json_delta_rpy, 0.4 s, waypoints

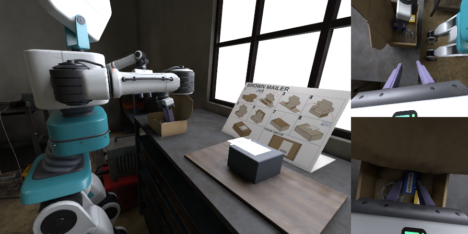R 477 38 22, 26 -1 -97, -3 -100 0, 47. L 414 266 161, 0 -31 -95, -98 -18 6, 50. Base. Camera 68 -731 324, 48 83 -28, 87 -49 1

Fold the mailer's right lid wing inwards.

{"right": {"position": {"x": -0.6, "y": 0.2, "z": 45.9}}, "left": {"position": {"x": -0.2, "y": 0.0, "z": 0.1}}, "base": {"forward": 0.1, "left": 0.0, "turn_left": 0.0}}
